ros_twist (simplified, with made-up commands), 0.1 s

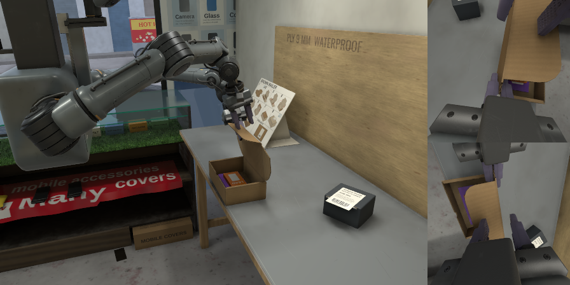R 626 24 250, 27 2 -96, 96 3 27, 44. L 647 96 168, 9 -71 -70, -99 -2 -10, 7. Base. Camera 211 -1048 637, 25 89 -37, 96 -28 -3

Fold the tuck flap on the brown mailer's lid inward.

right_twist: {linear: {x: 0.017, y: 0.008, z: -0.115}, angular: {x: 0.01, y: 0.52, z: -0.07}}
right_gripper: {position: 0.044}
left_twist: {linear: {x: 0.000, y: 0.000, z: 0.000}, angular: {x: 0.00, y: 0.00, z: 0.00}}
left_gripper: {position: 0.000}
cmd_vel: {linear: {x: 0.000, y: 0.000}, angular: {z: 0.00}}
